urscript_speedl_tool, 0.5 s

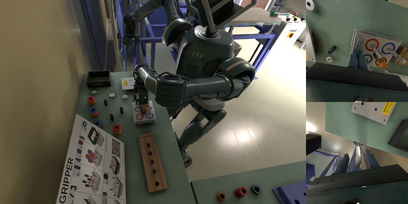R -121 571 995, 0 100 0, -75 0 -66, 50. L -32 648 611, -1 100 1, 16 1 -99, 4. Base. Camera 728, 3 73 68, 100 -4 0

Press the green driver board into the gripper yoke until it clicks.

speedl(in_tool([0.000, 0.000, 0.000, 0.00, 0.00, 0.00]), a=5) # right
rq_move(140) # right
speedl(in_tool([0.000, 0.002, 0.013, 0.00, 0.00, 0.00]), a=5) # left
rq_move(255) # left
set_base([0.000, 0.000, 0.000])
